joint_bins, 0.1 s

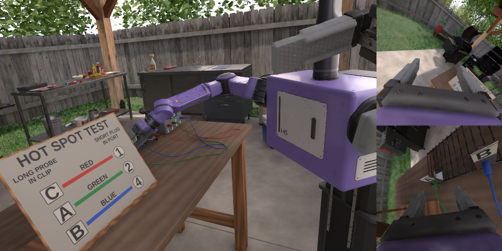R joints 111 89 60 107 45 44 76, 583 -486 103, 76 -10 -65, -55 -64 -54, 70. L joints 155 105 78 123 64 78 17, 448 428 472, 97 -12 -21, -3 -93 37, 94. Torso joints 760. Base. Camera 596 587 515, -24 -92 -32, -96 28 -9

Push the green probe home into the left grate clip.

126 135 137 138 118 148 111 190 128 128 128 128 128 128 128 255 128 128 128 128
